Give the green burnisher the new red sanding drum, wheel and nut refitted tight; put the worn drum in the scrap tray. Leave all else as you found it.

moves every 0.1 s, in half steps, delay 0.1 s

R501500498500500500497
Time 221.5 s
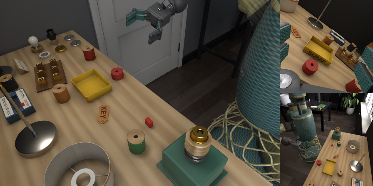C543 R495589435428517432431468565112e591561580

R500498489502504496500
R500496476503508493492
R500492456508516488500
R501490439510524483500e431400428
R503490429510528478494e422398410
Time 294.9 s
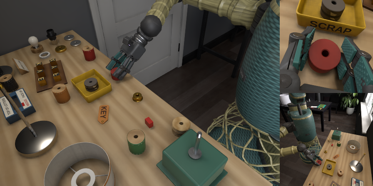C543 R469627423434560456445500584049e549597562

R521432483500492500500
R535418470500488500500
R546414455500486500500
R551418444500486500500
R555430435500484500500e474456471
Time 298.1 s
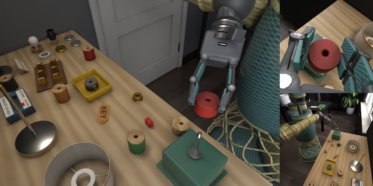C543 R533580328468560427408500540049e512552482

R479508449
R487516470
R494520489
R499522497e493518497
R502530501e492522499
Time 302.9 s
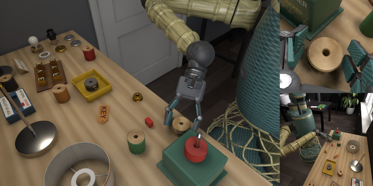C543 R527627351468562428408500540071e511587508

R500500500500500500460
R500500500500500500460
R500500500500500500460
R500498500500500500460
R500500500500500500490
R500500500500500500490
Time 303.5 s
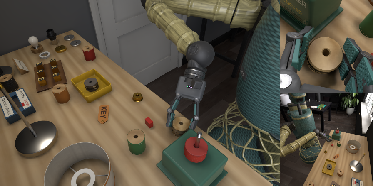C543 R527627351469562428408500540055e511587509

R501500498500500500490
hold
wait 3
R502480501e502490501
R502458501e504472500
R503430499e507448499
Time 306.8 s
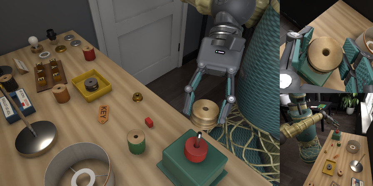C543 R530581320469562428408500540055e513549477

R492518483
R498520495
R502528501
R502538501e490526498
R500546500
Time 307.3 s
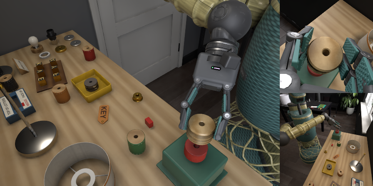C543 R529588318469561428408500540055e511554475

R500550500
R500540500
R500526500
R500512500
hold
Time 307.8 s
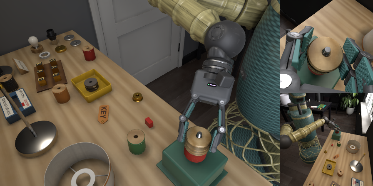C543 R529597318469562428408500540055e509559474

hold
R500500500500500500513
hold
hold
hold
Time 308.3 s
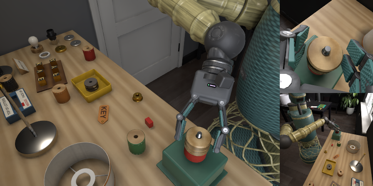C543 R529597318468562428408500540068e509559474

R500500500
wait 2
R507486514
R515472531
R519460541
R515460546500498500497
R490470546508496497500e513486550
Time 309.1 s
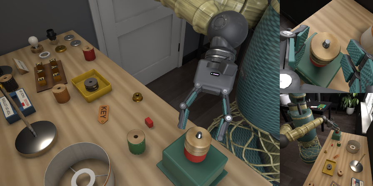C543 R532590325468561428408500540068e512554483

R463482549517492492493e513492550
R441492559525488489500e514498557
R432498575531484490496e513506560
R431504587533484489500e511512555
R433512591533484489496e509514548
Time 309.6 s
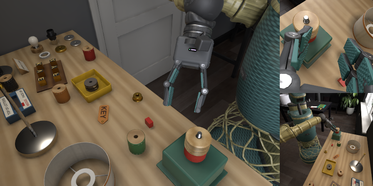C543 R519587342480577439405499530057e515555498

R438518591535484491500e507514538
R440524591536484492496
R442532590536484492500
R444540591536484494500
R451548590537484497500
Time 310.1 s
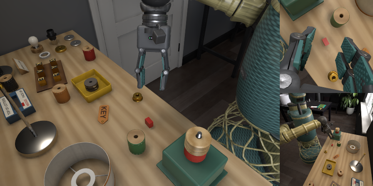C543 R503593367495593465401500515048e517558508

R457558586537484497500
R463568578536486498500e498512504
R471572566535486500500
R482560545526488501500
R492540523517494501500
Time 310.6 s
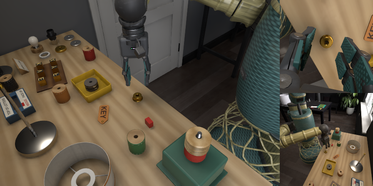C543 R493610388501600494400501500048e517561510

R499522508510498502500
hold
R500500500
hold
R500504500
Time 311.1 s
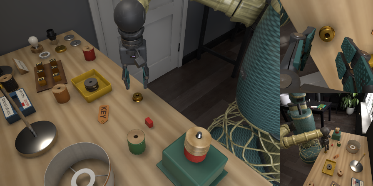C543 R492614390500600500400500498048e517560509

R500518500
R497536501
R497552501
R500560500
R500554500e491532500
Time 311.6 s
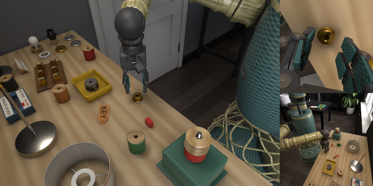C543 R492621390500600500400500498048e516563509

R500538500e493528501
R500520500e497514501
hold
hold
R500498500500500500460
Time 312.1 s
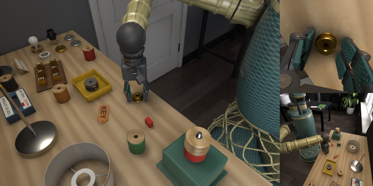C543 R492630390500600500400500498048e515569509

R500500500500500500460
R501500498500500500460
R501500498500500500470
hold
hold
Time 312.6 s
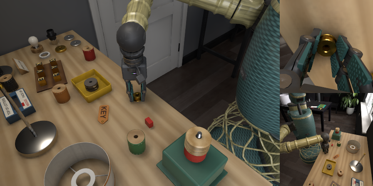C543 R492630390500600500400500498029e515569509

R503478499
R505454498500498500500
R516428488500496500500
R528410475500494500500
R534402463500494500500e503450464
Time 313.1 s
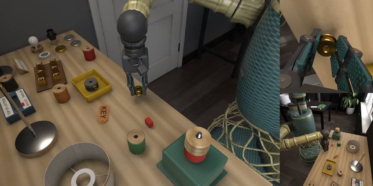C543 R495615388500600500400500496029e516560507

R539406452500492500500e500454456
R539418441500492500500
R541424433501492498500
R542432425501494498500
R541440418500494500500
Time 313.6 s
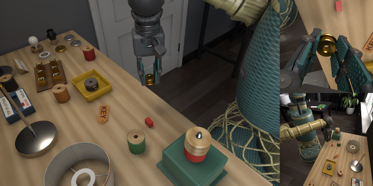C543 R506593371500600500401500489029e516547491

R543450412499492502500
R543456408500492500500e499474410
R542464405500492500500
R543472403498492499500
R544478401497494501500
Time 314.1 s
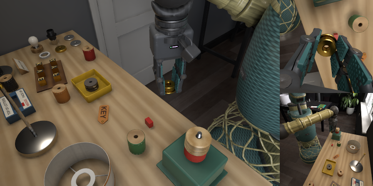C543 R518582346500600501402501481029e517539466

R542484400499494502500
R539494401500492500500
R538498410498492499500
R529502434
R518504460497498501500
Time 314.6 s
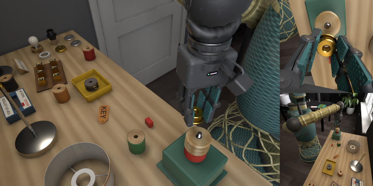C543 R529580321500600501403500476029e520535441

R507504484
R502502496
R500498500500500500500
hold
R500502500
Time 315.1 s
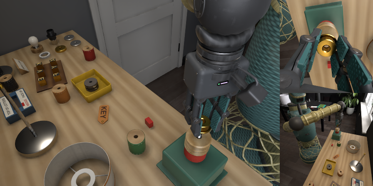C543 R530581319500600500403500475029e521536439

R499512502
R499520502
R500524500
R500524500
R500520500
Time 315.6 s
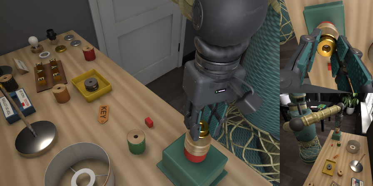C543 R530586319500600500403500475029e519538439

R500514500
R500512500
R500512500
R499508502
hold
hold
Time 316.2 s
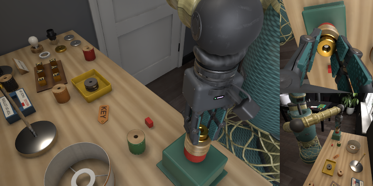C543 R530588319500600500403500475029e519539440

R499508502502542501500e506488501
R499506502502586501500
R499506502500602500500
R497506501500602500500
R497504501503602499500
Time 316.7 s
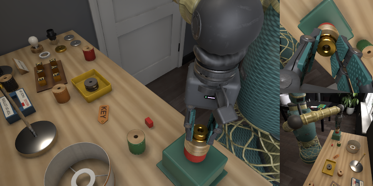C543 R530589319500600499410500543029e524530440

R497504501503602499500
R499504502500602500500
R500504500500604500500
R498502499502604501500
R498502499502602501500
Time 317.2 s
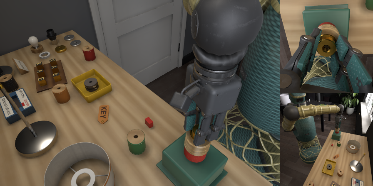C543 R530589319500600499484501599029e534515439

R498500499502602501500
R498500499500602500500
R500500500500602500500
R500500500502604501500
R500498500503602499500
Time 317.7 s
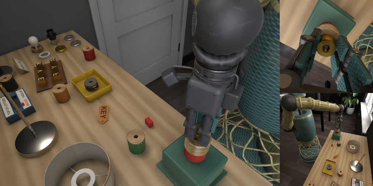C543 R530589319500600499572500569029e550501435

R500498500501600498500
R498498499500596500500e533478484
R498496499502590501500e510494493
R498496499501562498500e503498497
R498496499500526500500
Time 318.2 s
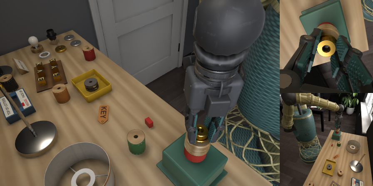C543 R530589319500600500600500498029e558496432

R498496499500506500500
hold
R498498499500500500510
hold
R500498500
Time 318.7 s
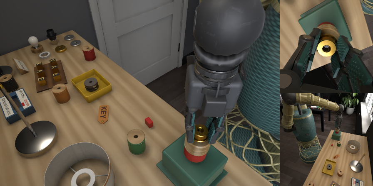C543 R529589319500600500600500492039e558495431

hold
R500498500500498500500
R500500500500466500500
R500500500500422500500
R499502502500396500500
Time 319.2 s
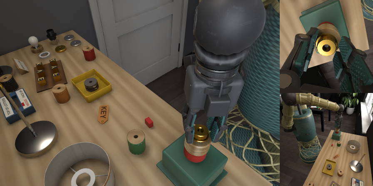C543 R530589319500600500599500510039e556497432

R500502500500390500500
R501502498500390500500
R500500500500390500500
R499500502500390500500
R502502501499390502500
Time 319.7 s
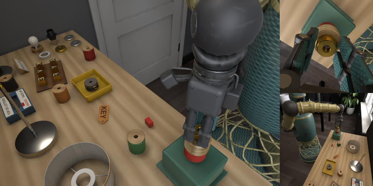C543 R529589319500600500531500595039e535515439

R501502498499390502500
R500502500502390501500
R500502500502390501500
R503500499500392500500
R502500501500390500500
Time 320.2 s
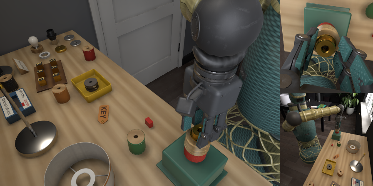C543 R530589319500600500434500575039e524530440

R500502500500390500500
R500502500500392500500
R500500500500394500500e473556492
R500500500500394500500
R500500500500396500500
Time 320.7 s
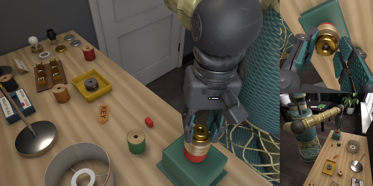C543 R529589319500600500402500482039e516545439

R501500498500396500500
R503500499500396500500
R500502500500394500500
R500502500499394502500
R500500500499396502500
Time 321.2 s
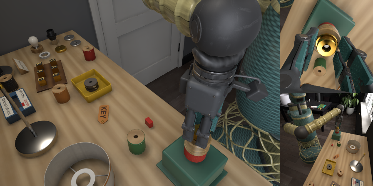C543 R529589319500600500453500412039e513554437

R500500500502396501500e490540489
R500500500502396501500
R500500500500396500500
R503500499500396500500
R502500501500394500500
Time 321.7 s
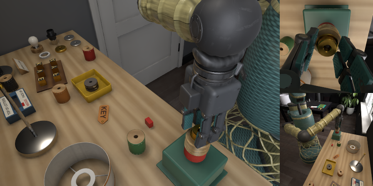C543 R530589319500600500556500417039e510565434

R500502500500402500500e495530487
R500500500500440500500
R500500500500480500500
hold
R502500501500500500461
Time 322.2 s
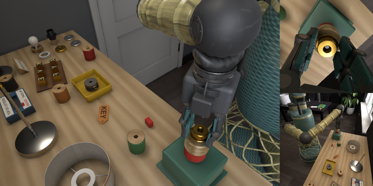C543 R530589319500600500588500452039e509570432

hold
hold
hold
R498500499500508500500
R498500499500544500500
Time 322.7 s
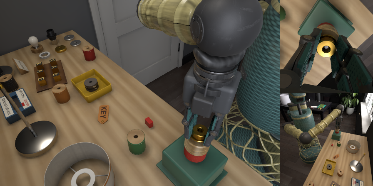C543 R530589319500600500587500450029e509569432

R498500499502584501500
R497500501502602501500e505472509
R497500501500606500500
R497500501500608500500
R497500501502606501500
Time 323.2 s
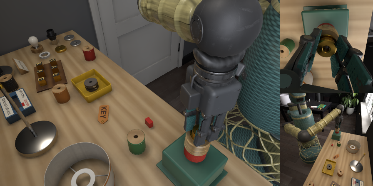C543 R530589319501600500525500403029e510564434

R497500501502606501500e509466509
R497500501502608501500
R497500501502608501500
R497500501502606501500
R497498501502606501500
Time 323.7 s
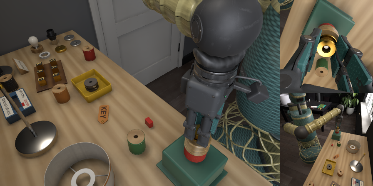C543 R530589319500600499425500433029e513552437

R497498501502606501500e516458507
R499498502502608501500
R499498502502608501500
R499498502503606499500
R499498502501610498500
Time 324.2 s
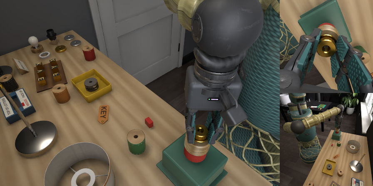C543 R530589319500600500401500517029e517542439

R499498502500612500500
R499496502500612500500
R499496502500612500500e532448501
R499496502500612500500
R499496502501612498500
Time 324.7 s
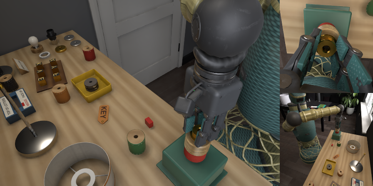C543 R530589319500600500465500594029e525528440

R500496500500612500500
R500496500500610500500
R500494500500610500500
R500494500500612500500
R500494500500612500500
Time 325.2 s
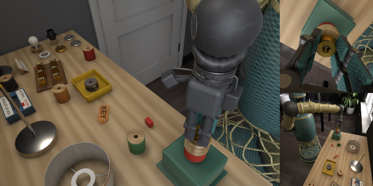C543 R530590319501600500563500577029e538512438

R500494500500606500500
R500494500500596500500
R498494499502588501510
R498492499500560500500e554464478
R498492499500524500500
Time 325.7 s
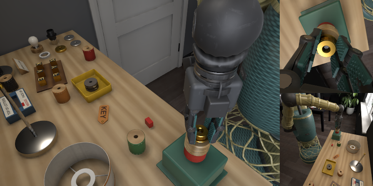C543 R530589319500600500600500494039e557496432

hold
hold
hold
hold
hold
